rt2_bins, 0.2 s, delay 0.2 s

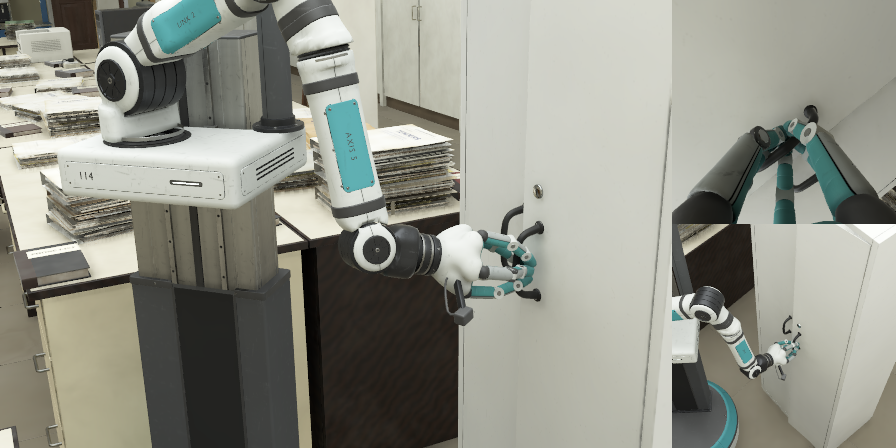R 38 627 1047, -57 78 -27, -81 -59 0, 4, tips 0 -6 147, 11 -4 149, 9 13 147, -3 8 148, -12 -3 148. Camera 1231 804 1529, -88 -35 -32, -36 93 -4

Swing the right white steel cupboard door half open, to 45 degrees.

0 148 118 128 126 126 140 255 128 128 128 128 128 128 128 128 128 128 128 128 128 128 128
